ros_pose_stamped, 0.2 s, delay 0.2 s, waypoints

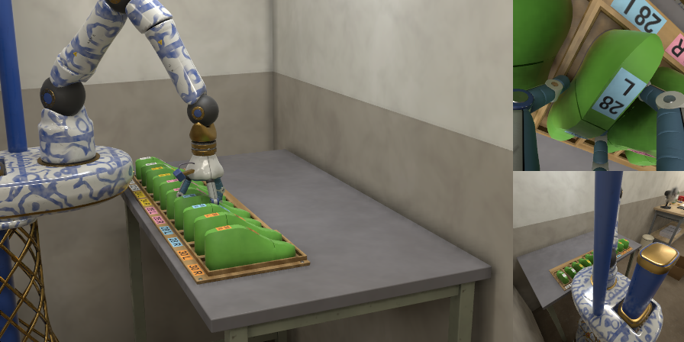R 344 -286 883, -2 -1 -100, -5 100 0, 67, tips 0 -48 148, 32 21 146, -31 23 146. Base. Camera -111 -1886 1456, 33 90 -27, 94 -35 -2
pose: {position: {x: 0.3436, y: -0.2858, z: 0.8834}, orientation: {x: 0.027, y: -1.000, z: 0.002, w: 0.008}}
gripper: {position: 0.0666}
thumb: {thumb_x: 0.0000, thumb_y: -0.0476, thumb_z: 0.1475}
index: {index_x: 0.0317, index_y: 0.0212, index_z: 0.1464}
middle: {middle_x: -0.0307, middle_y: 0.0226, middle_z: 0.1463}
base: {forward: 0.0000, left: 0.0000, turn_left: 0.000}

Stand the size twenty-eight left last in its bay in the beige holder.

pose: {position: {x: 0.3435, y: -0.2858, z: 0.9072}, orientation: {x: 0.026, y: -1.000, z: 0.002, w: 0.008}}
gripper: {position: 0.0655}
thumb: {thumb_x: 0.0000, thumb_y: -0.0464, thumb_z: 0.1474}
index: {index_x: 0.0312, index_y: 0.0210, index_z: 0.1464}
middle: {middle_x: -0.0302, middle_y: 0.0223, middle_z: 0.1464}
base: {forward: 0.0000, left: -0.0001, turn_left: 0.000}
